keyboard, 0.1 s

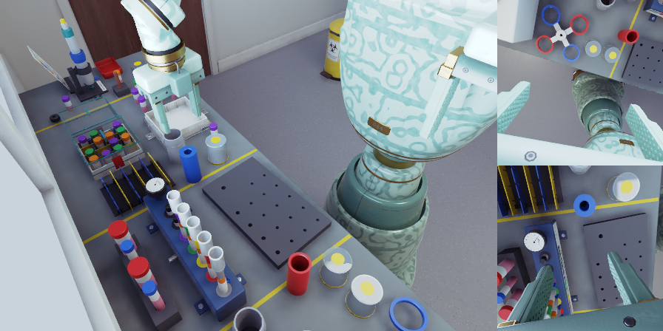R -150 418 526, 1 100 1, 75 -1 66, 62. L 223 247 237, 0 100 0, -64 0 77, 110. Base. Camera 657, -3 73 69, 100 4 0

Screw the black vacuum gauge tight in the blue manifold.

esc
